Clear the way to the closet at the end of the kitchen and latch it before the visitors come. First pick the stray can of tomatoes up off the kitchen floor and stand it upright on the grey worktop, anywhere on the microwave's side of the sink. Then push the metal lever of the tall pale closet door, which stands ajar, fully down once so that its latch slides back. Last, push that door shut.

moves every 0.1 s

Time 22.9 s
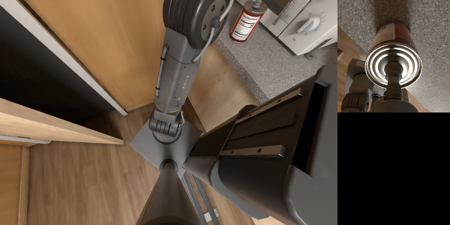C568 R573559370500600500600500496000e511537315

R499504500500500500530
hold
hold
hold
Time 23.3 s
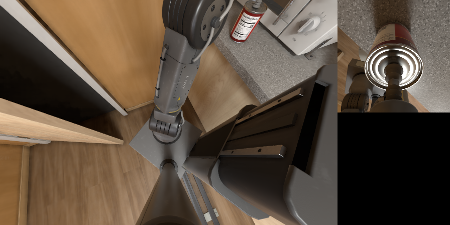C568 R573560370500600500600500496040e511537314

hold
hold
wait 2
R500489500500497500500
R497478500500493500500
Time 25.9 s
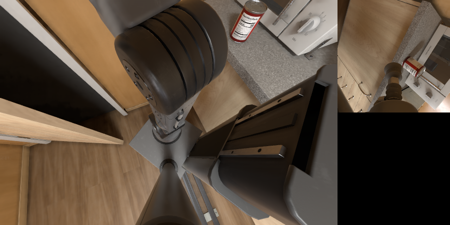C568 R469545360556570543519438576040e499530276

R462505479503484492500
R463505477503484492500
R465506474503483492500
R466507472504483493500
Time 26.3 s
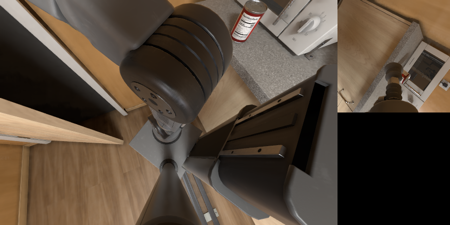C568 R453547349551561561491434574040e500531273

R468508471504484493500e503502490
R469508470504484493500e503502491
R470507468504483493500
R470507467504483493500
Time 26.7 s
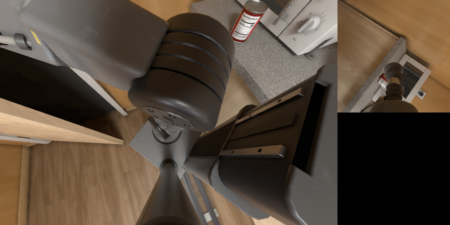C568 R441550337541552575469431566040e502531270

R470507467504483493500
R471506466504484492500
R471505464504484492500
R471504464504484492500
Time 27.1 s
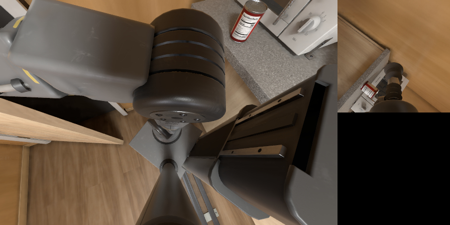C568 R426553319524542588443433548040e501531271

R472503463504484492500
R472503462504484491500
R473502460504484491500
R474500459505485491500
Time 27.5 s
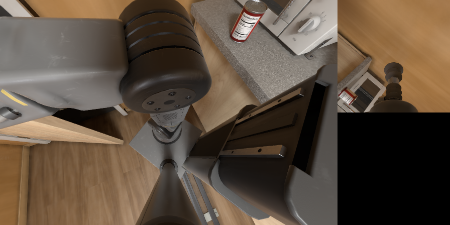C568 R415554304509535593427439530040e496530275

R474499458505485491500
R474498457505485490500
R475497456505485490500
R475496457506486490500
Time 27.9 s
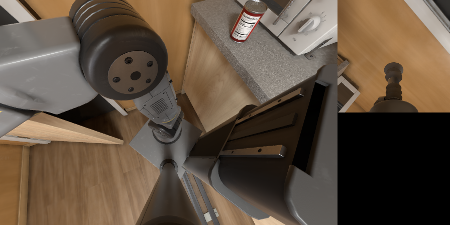C568 R402552282490526596413451504040e482531282

R477496461506488490500e468506498
R478497465505489491500e478506485
R477496465506489491500e480507482
R471497465507488490500e476510482
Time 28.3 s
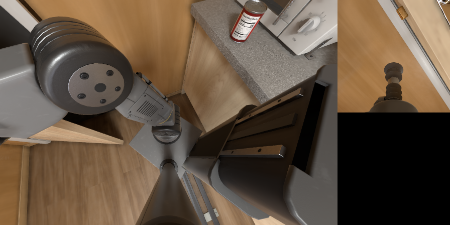C568 R391551266477520595407465485040e469534278

R467497464508487489500e474512480
R465497466508488488500e475514476
R462497468509489488500e478516473
R459497471510489489500e477518472
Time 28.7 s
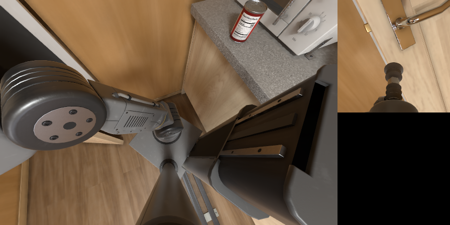C568 R375550251464514592407486465040e458541267

R457498476511490489500
R456499481511491489500
R460499486510492490500
R471499490508494493500
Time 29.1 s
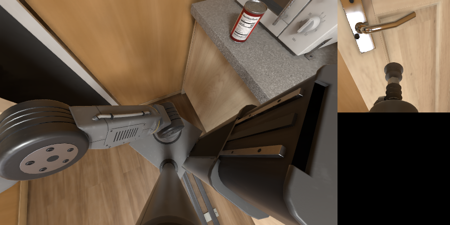C568 R358549243454507589411506454040e447551257

R482499495505497496500
R491500499
R498500501501499500500
hold
